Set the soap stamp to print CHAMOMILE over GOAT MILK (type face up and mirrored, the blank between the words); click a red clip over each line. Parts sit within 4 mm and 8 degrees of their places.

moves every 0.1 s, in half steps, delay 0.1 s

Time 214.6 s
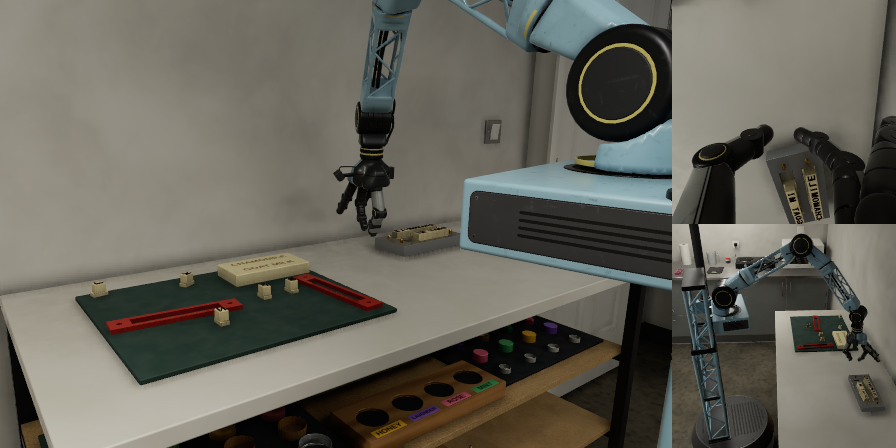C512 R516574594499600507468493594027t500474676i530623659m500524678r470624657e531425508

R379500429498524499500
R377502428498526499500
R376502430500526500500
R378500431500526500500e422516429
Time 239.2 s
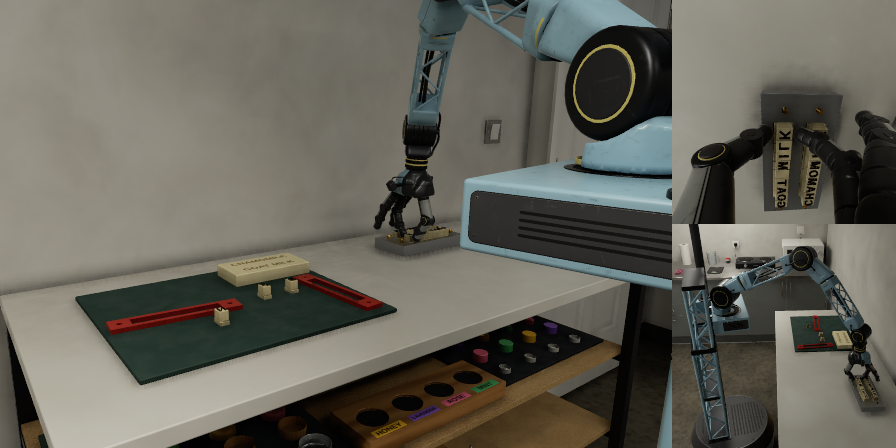C512 R552580614496600506440493580028t500473676i530602673m500524678r470602673e558432526

R500450500t500501500i500516490r500516490
R500472500i500514489r500515489
R500494500500500500500i500510492r500510492
Ri500507494r500507494
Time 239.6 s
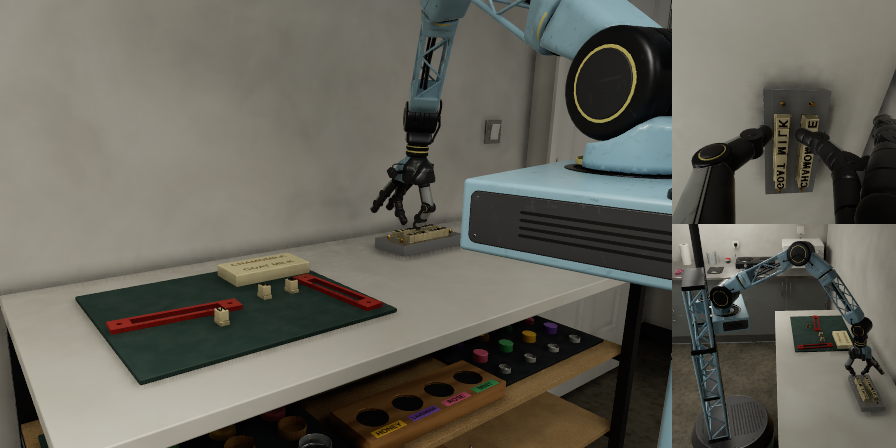C512 R552574614496600506440492579028t500473676i530620661m500524678r470620661e558427524

R500500500i500505496
hold
Rr500501499
Rt500497502m500503502
Rt500482506m500519506
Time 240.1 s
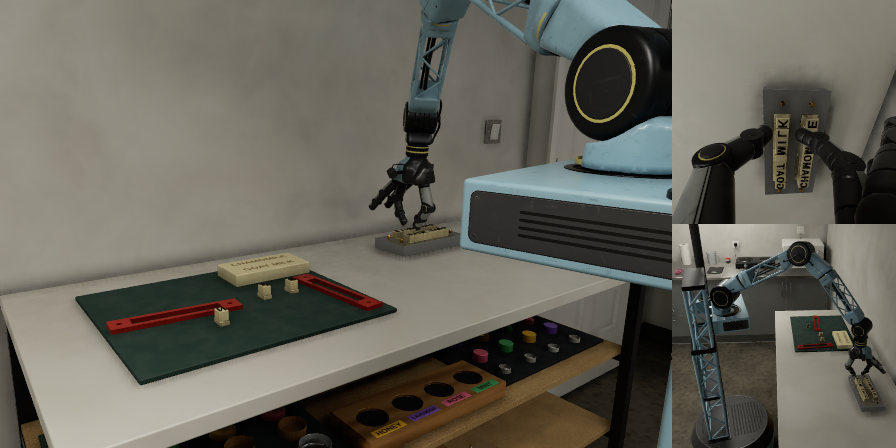C512 R552574614496600506440492579028t500473676i530625657m500524678r470624657e558427524

Rt500457506m500542505
Rt500442499m500554499
Rt500450494m500546494
Rt500471493
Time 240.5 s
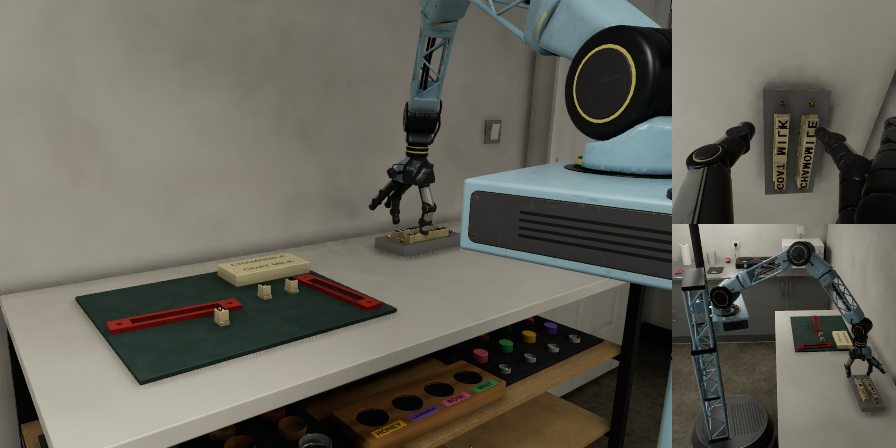C512 R552574614496600506440492579122t500428682i530625657m500572683r470624657e558427524

Rt500487496
Rt500495498
Rt500497499
Rt500502499m500496500
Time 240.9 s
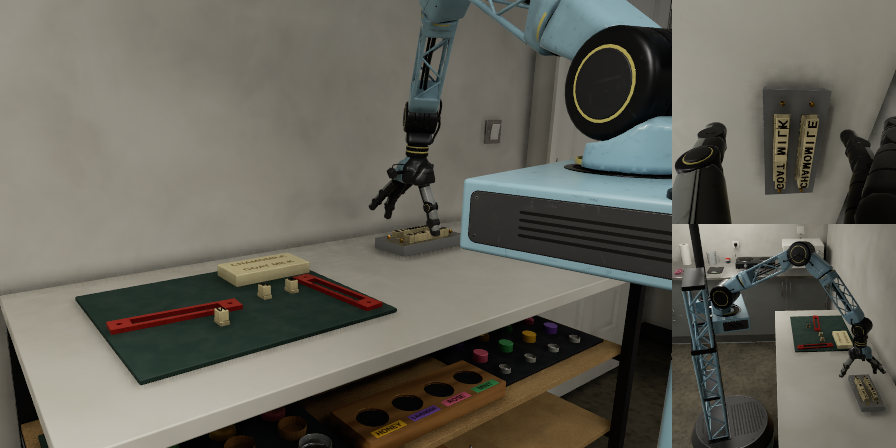C512 R552574614496600506440492579152t500408676i530625657m500590678r470624657e558427524

R500498500t500506499m500493500
R497494493500502500500t500509500m500490500
R489490483500508500500t500510500m500490500
R478488461500518500500t500510500m500490500
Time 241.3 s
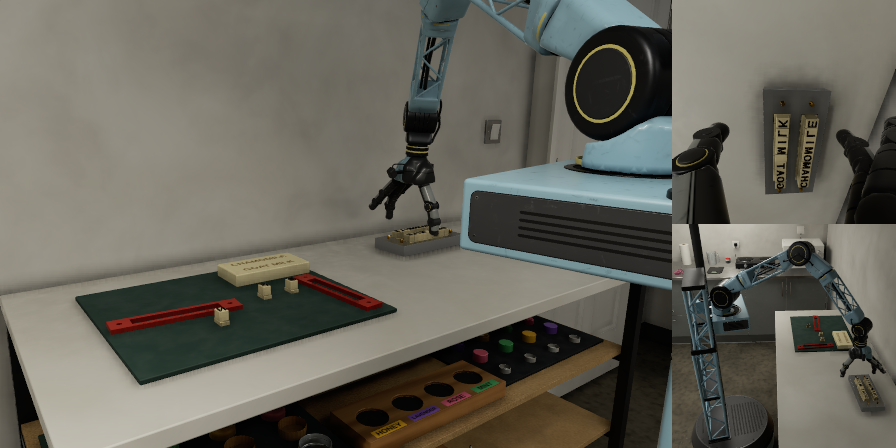C512 R552573613496600507441492580141t500416676i530625657m500580678r470624657e558426523

R464490438498528499500t500508500m500490500e450470460
R449492414498540499500t500507500m500490500
R436496393497548498500t500506499m500489500
R431498383497554498500t500507499m500489500
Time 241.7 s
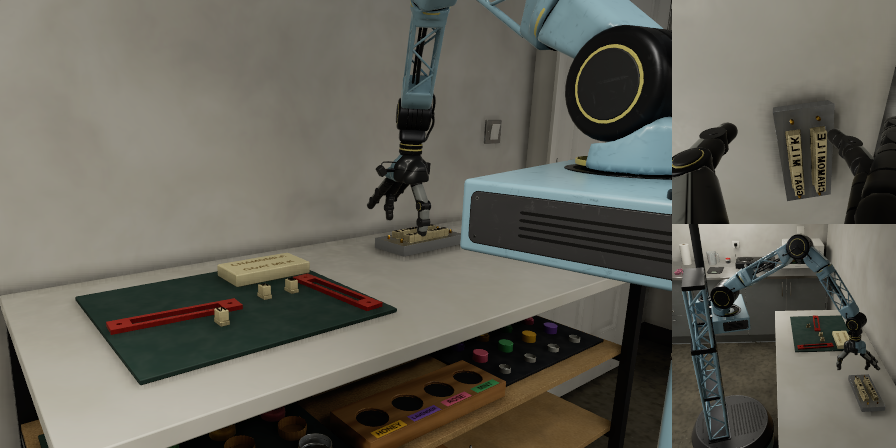C512 R544571599497600507461493592119t500426677i530625657m500567678r470624657e546418512

R429498379497556498500t500507499m500489500
R427502378496556499500t500508500m500489500
R428506380496556499500t500509500m500489500
R429514379496556499500t500509500m500488496e419490423
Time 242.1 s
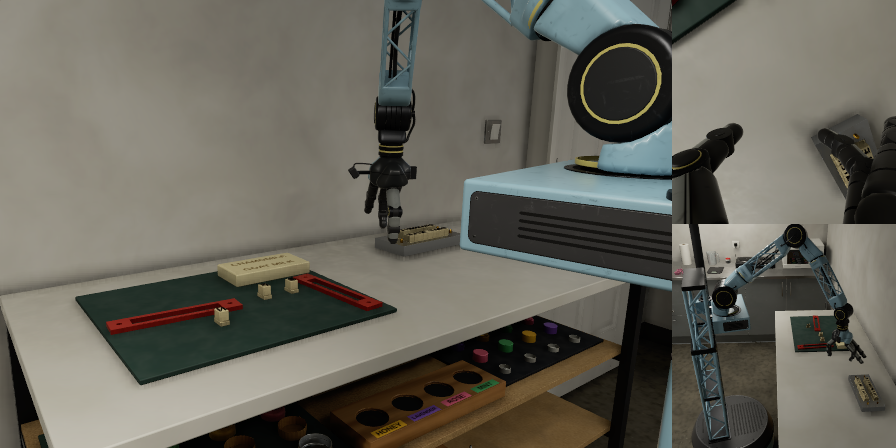C512 R529571574500600505501495600097t500434676i530625657m500554678r470624657e530412496

R428522380496554499500t500509500m500488491e422496422
R429528379496554499500t500509500m500489486e427502425
R431532380496556502500t500509500m500496493e433506427
R433532384496554502500t500509499m500497493e440508431
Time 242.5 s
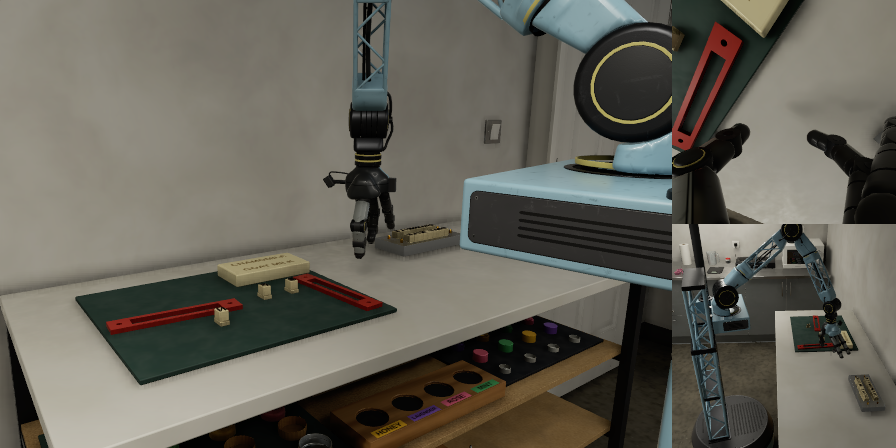C512 R515576548501600502541497591070t500444676i530625657m500538667r470624657e515412480

R436534390496550502500t500510494m500497494
R447530410497540501500t500511489
R461526431499530502500t500511485
R475518455499520502500t500508492m500498499
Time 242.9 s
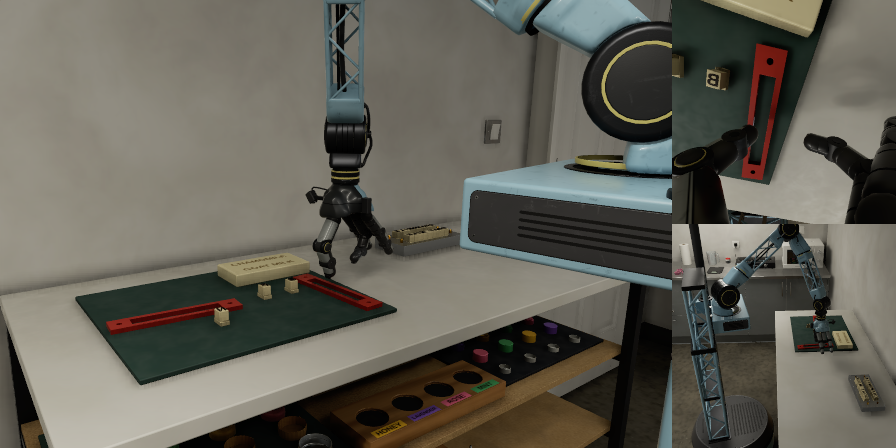C512 R503583527501600501569499572054t500457668i530625657m500534660r470624657e506414469

R488510475499510502500t500503502i500495504m500495499r500495504
R494504491t500498501i500499500m500501500r500501500
R498500499500500500500t500500495i500501499
Rt500501494
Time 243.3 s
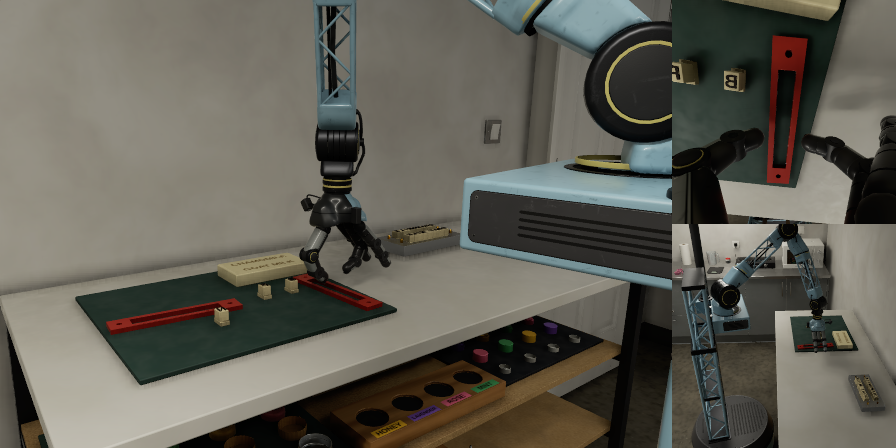C512 R501585522500600500574500567047t500462664i530622659m500533660r470623658e505414467

hold
hold
hold
R500510500498504499500
R502522501497506501500
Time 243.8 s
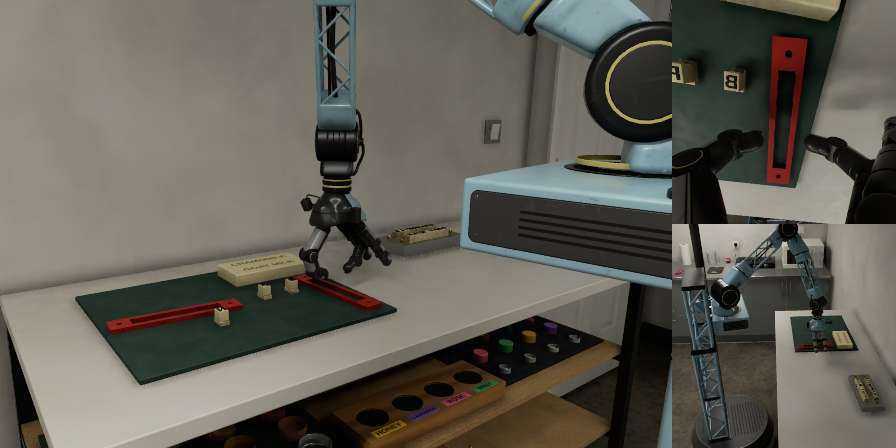C512 R501585522500600500574500567048t500463658i530625657m500535660r470625657e504415467

R502530501
R502530501t500500499
R501524498
R498516499
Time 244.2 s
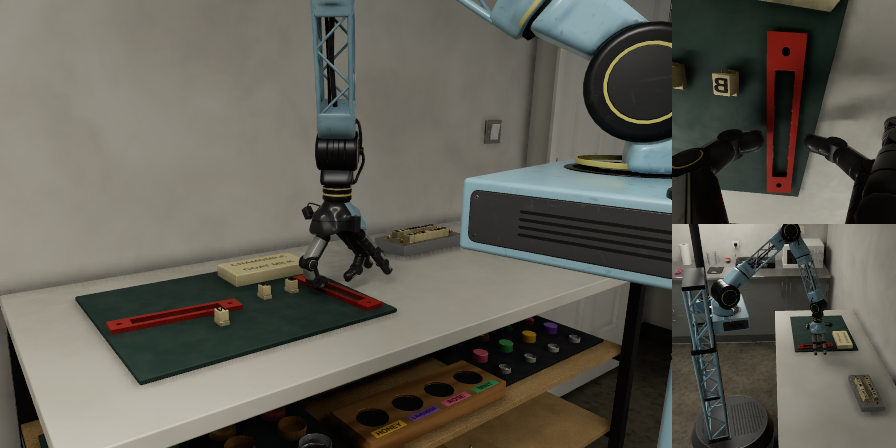C512 R501591522500600499576500565048t500463658i530625657m500535660r470625657e503419471

R501508503
R502504501
hold
hold
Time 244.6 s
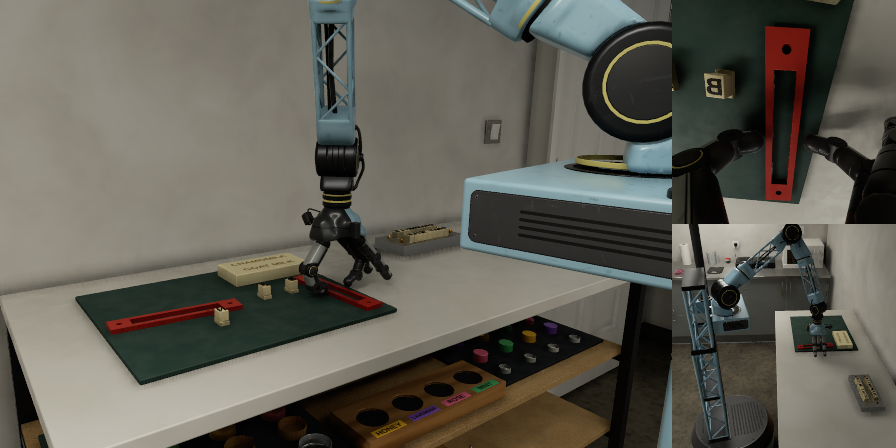C512 R501592523500600499576500565048t500463657i530625657m500535660r470625657e503420472

R500500500
hold
Rt500501500m500498500
Rt500504500m500495500
hold
Rm500495500
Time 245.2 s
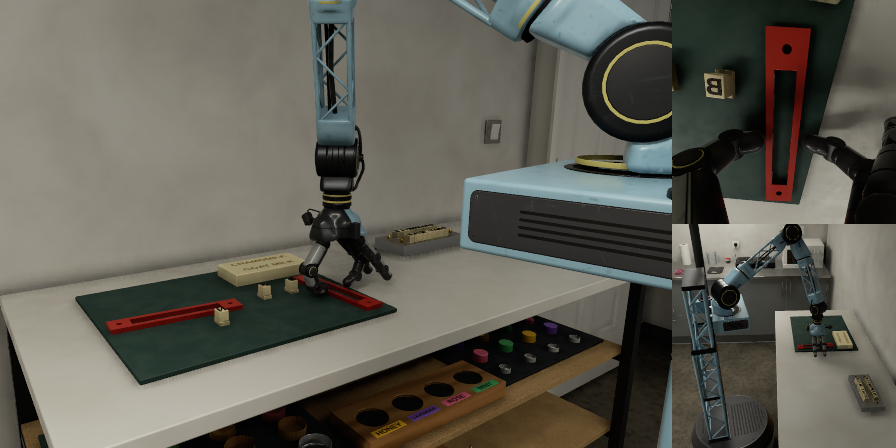C512 R501592523500600499576500565042t500466657i530625657m500531660r470625657e503420473

Rt500505500m500495500
Rt500505500m500496500
Rt500502500m500496500
Rt500499500m500500501
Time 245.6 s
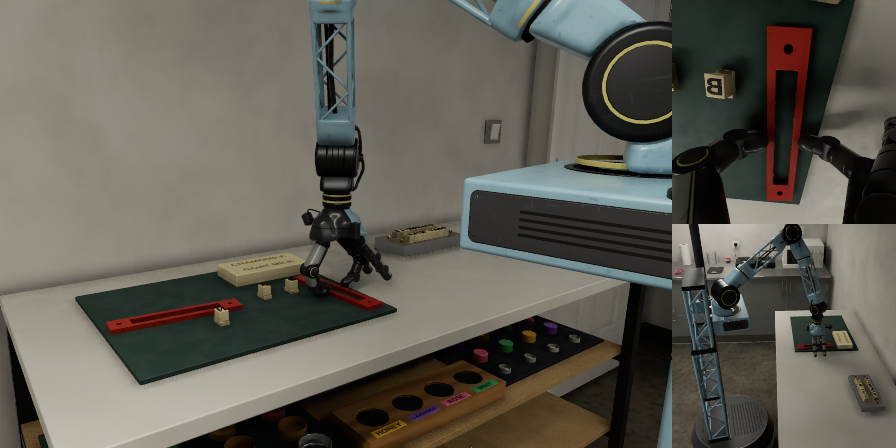C512 R501592523500600499576500565035t500469658i530625657m500527660r470625657e503420472

Rt500501499i500497502m500497499r500497502
Rt500502499i500493506m500495498r500493506
Ri500493506r500493506
Rt500503499i500492506r500492506
Ri500492506r500492506
R500494500i500492505m500495499r500492506
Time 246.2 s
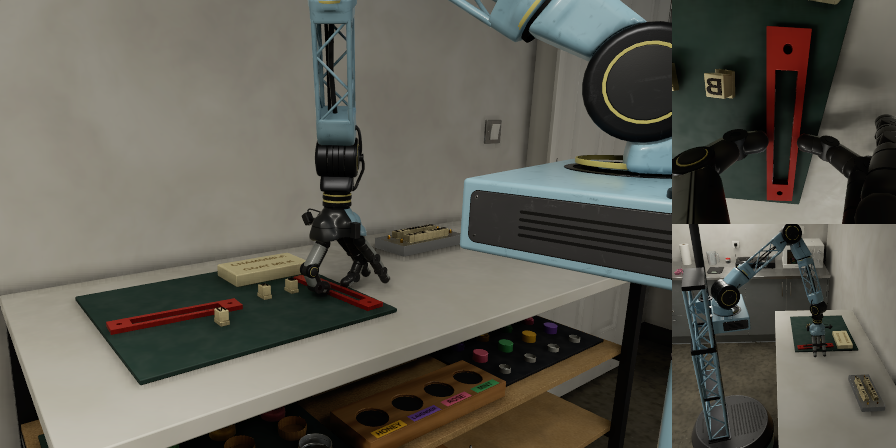C512 R501592523500600499576500565034t500469658i530615664m500526660r470616664e503420472

R500486500i500492505r500492505
R500476500t500504499i500492505r500492505
R500470500i500493504m500495498r500493504
R502462501i500493504r500493504
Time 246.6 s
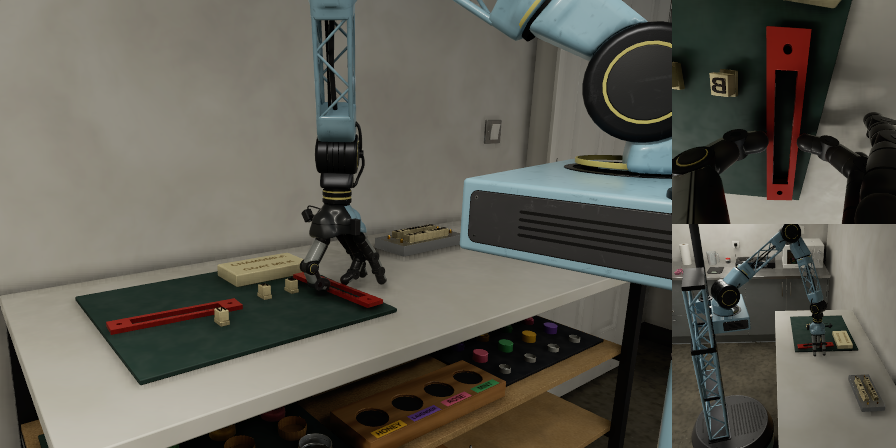C512 R501589523500600499576501565034t500469658i530606670m500526660r470606671e504417470

R502456501
R506456509501496498500
R512462522501492498500
R522472543500484500500e517490511
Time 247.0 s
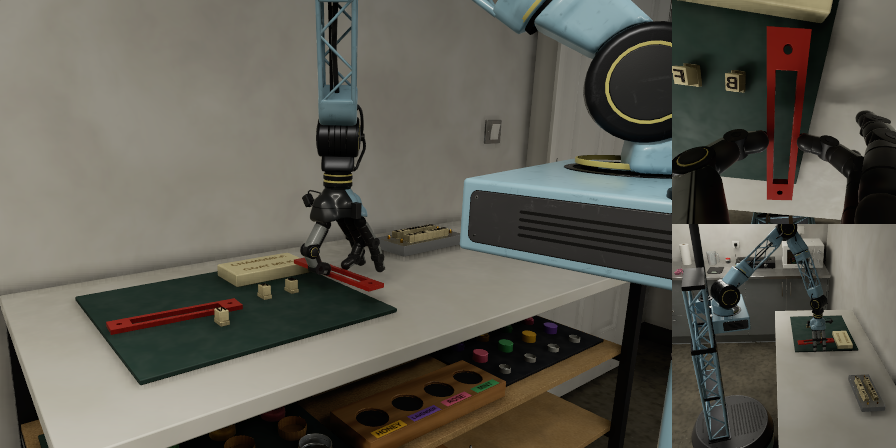C512 R502580524500600500575500567034t500469658i530601673m500526660r470600674e507411466

R534478565500476500500
R546488586500468500500
R554494600500462500500
R556498607498460499500
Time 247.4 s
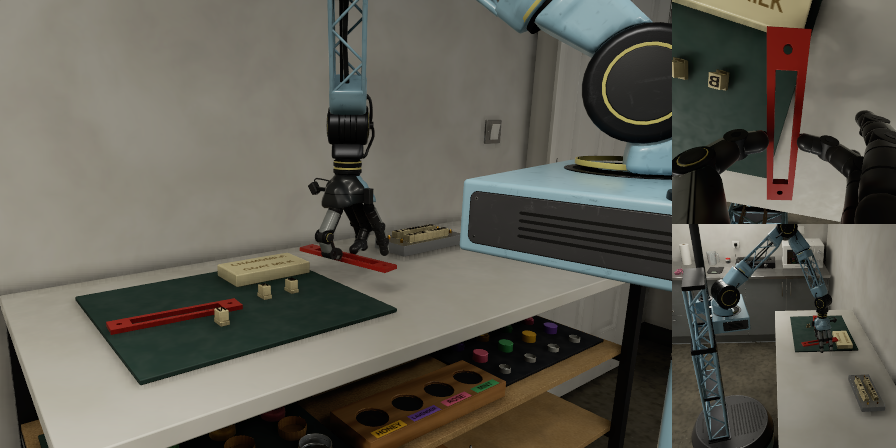C512 R509576538500600500561500580034t500469658i530600673m500526660r470600674e513412477

R555498606500460500500
R555500606500460500500
R558500605500460500500e544524575
R558500605502460501500e545526570
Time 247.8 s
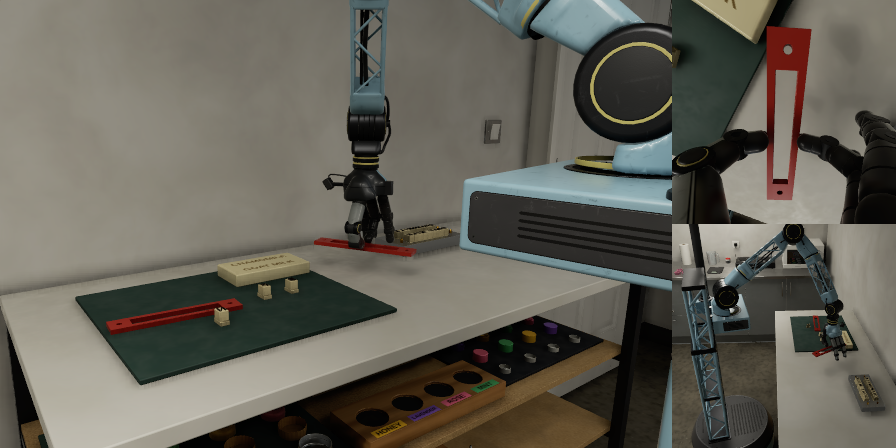C512 R520577561501600499534500594034t500469658i530600673m500526660r470600674e522416493

R556500604502460501500
R556500604502460501500
R555500606500460500500
R556502607500460500500
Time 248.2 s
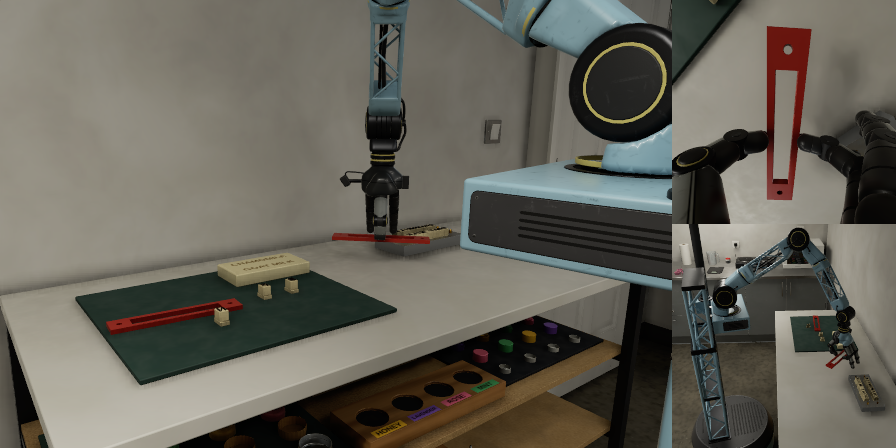C512 R531577583500600500505500600034t500469658i530600673m500526660r470600674e533423508

R555504606502460501500
R556504604502460501500
R556504604502460501500
R555502606502462501500
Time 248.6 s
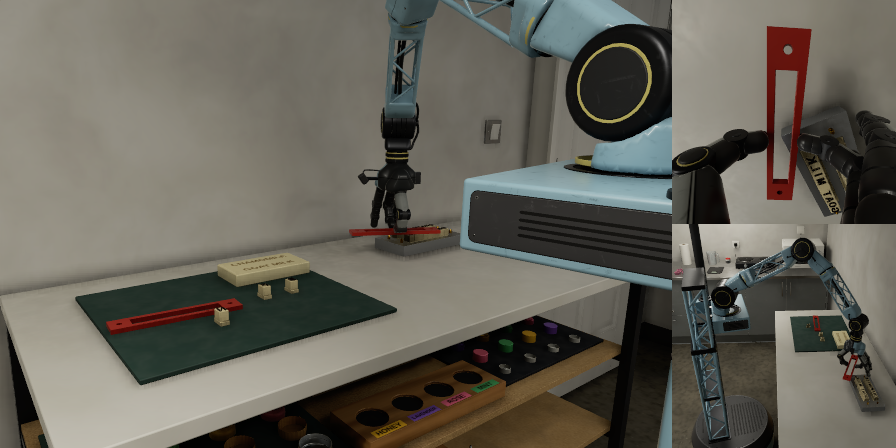C512 R543577605500600499475501597034t500469658i530600673m500526660r470600674e545433522

R556504604502462501500e555560555
R553504597502464501500
R546504586502466501500
R537502568502474501500
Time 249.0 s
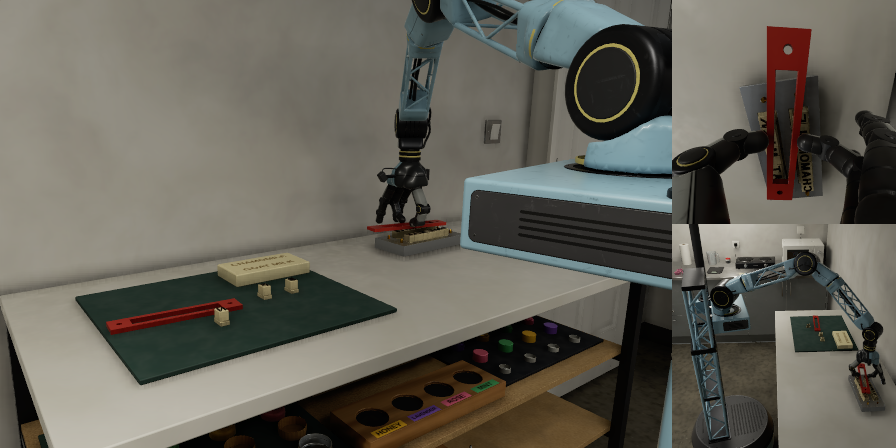C512 R554578626500600499450501586034t500469658i530600673m500526660r470600674e556446533

R526502548502482501500
R515500529503488499500
R506500513
R499506504
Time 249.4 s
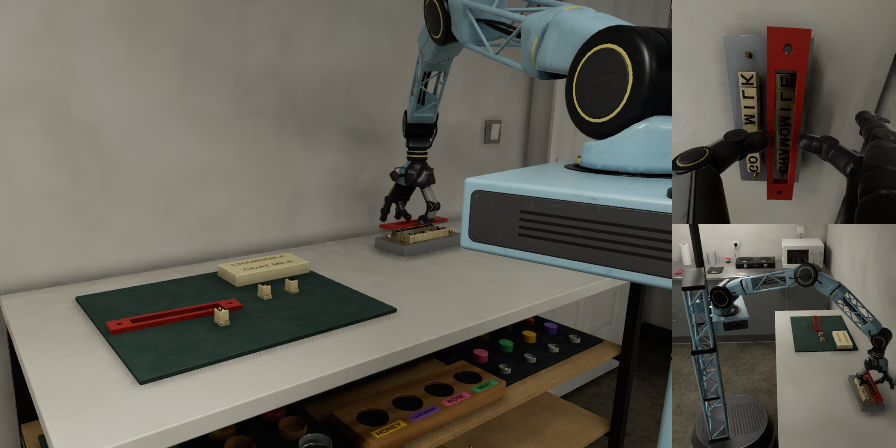C512 R558579636500600500439501579034t500469658i530600673m500526660r470600674e561452536

R499512502
R500512500
hold
hold
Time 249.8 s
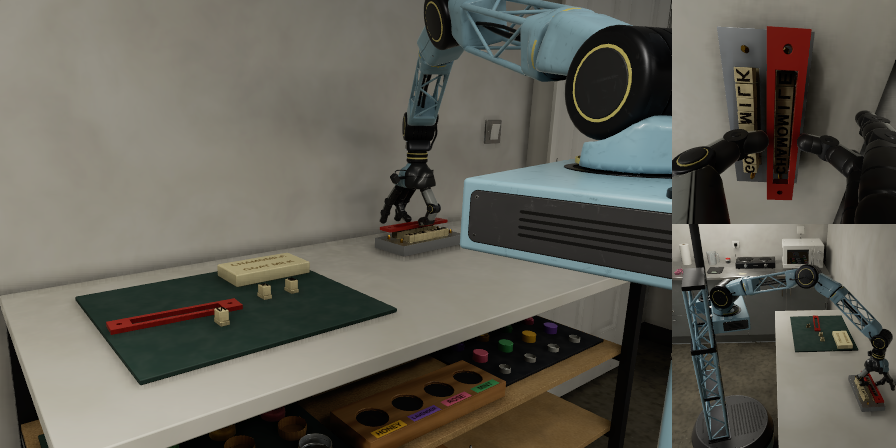C512 R559581636500600500439500579034t500469658i530600673m500526660r470600674e561453537

hold
hold
R498500499
R498502496502498501500
R498506496
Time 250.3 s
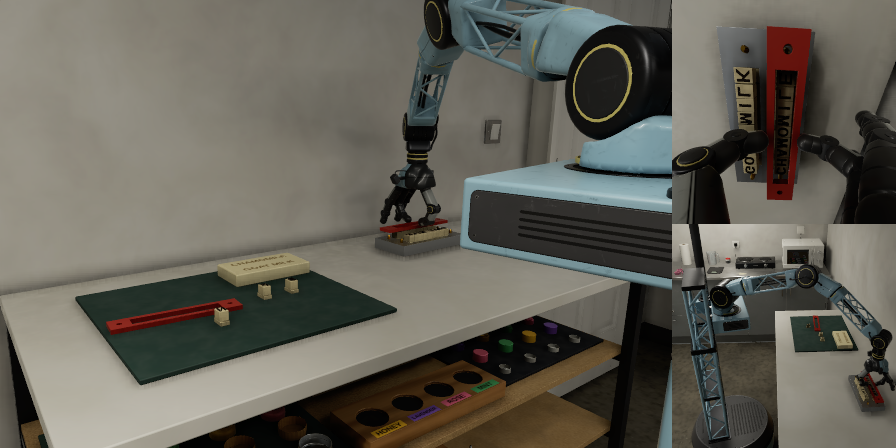C512 R558581636500600500439500579034t500469658i530600673m500526660r470600674e561452537

R499506497
R500508500
R500508500
R498510499
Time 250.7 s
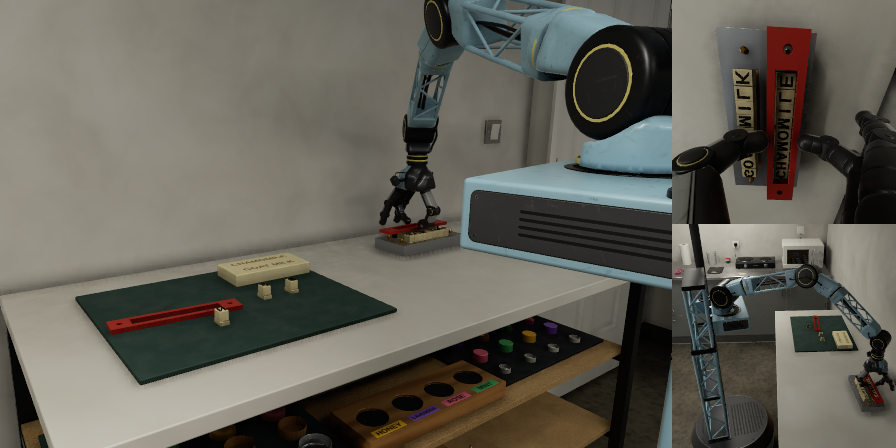C512 R558582636500600501439499579034t500469658i530600673m500526660r470600674e561453537

R498510499
hold
hold
hold
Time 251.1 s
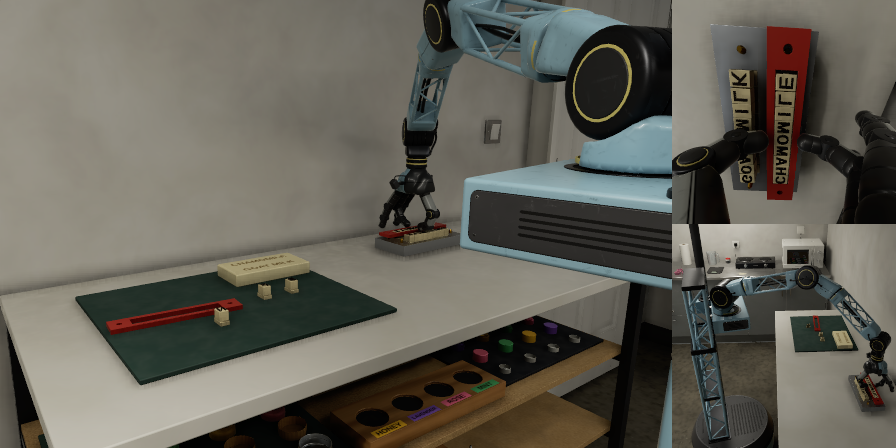C512 R558584636500600501439499579034t500469658i530600673m500526660r470600674e560454537

Rt500503499m500496499
Rt500501500m500499500
Rt500499500m500501500
hold
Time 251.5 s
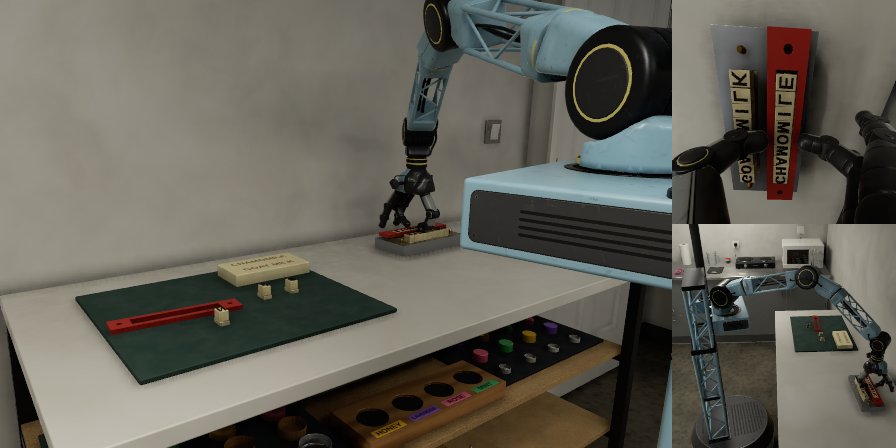C512 R558584636500600501439499579034t500469658i530600673m500526661r470600674e560454537

Rt500498500m500501500
Rt500496500i500510494m500505500r500510494
Rt500494501i500515491m500508500r500516490
Ri500516490r500516489
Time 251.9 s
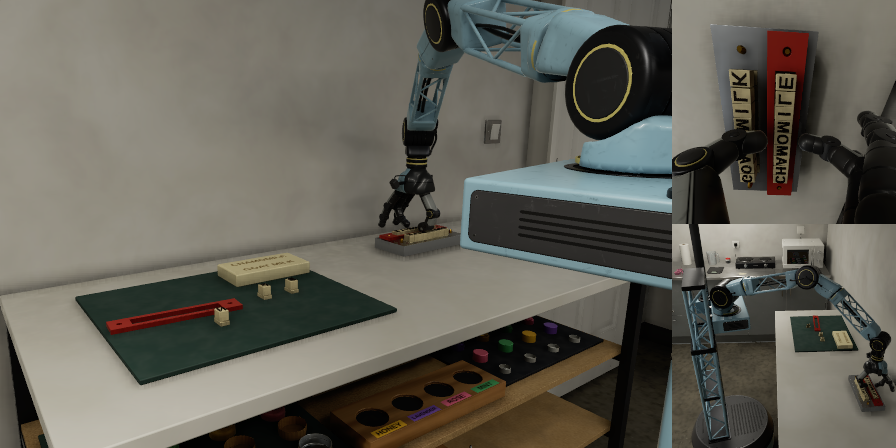C512 R558584636500600501439499579042t500466658i530609669m500531661r470609669e560454537

Rt500495501i500513491r500514490
Rt500496501i500510492r500510493
R501500498r500506495
R501494498t500497502
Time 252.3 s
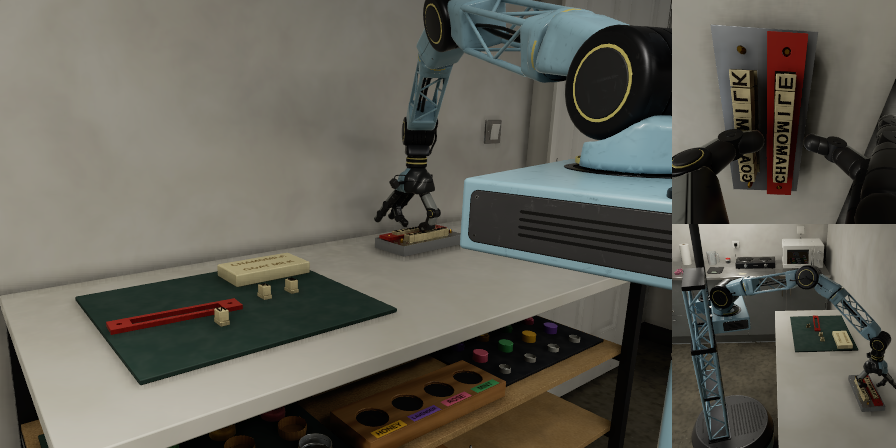C512 R558584636500600501438499579048t500463658i530623659m500535661r470623659e560454537

R501486498t500497502r500502498
R500474500i500501499
R498466499t500501498
R491472492t500502498
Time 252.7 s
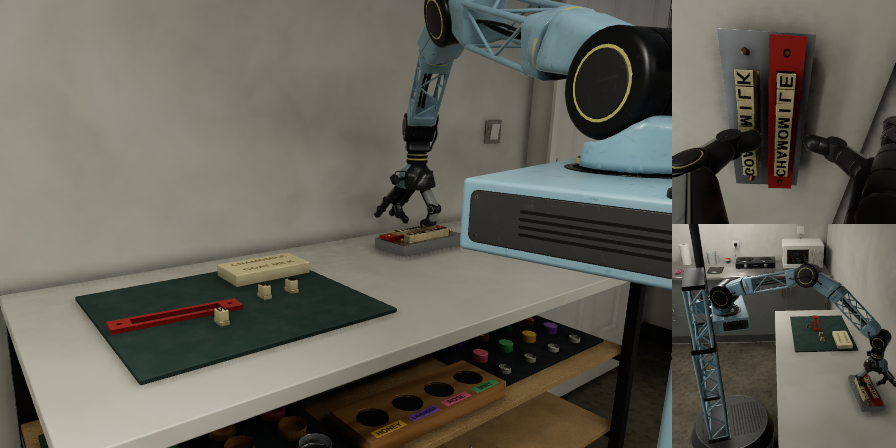C512 R558579635500600501439499579051t500461660i530624657m500535661r470622659e561451536

R483482479
R463490459
R446492440498502499500
R428492421e443448455
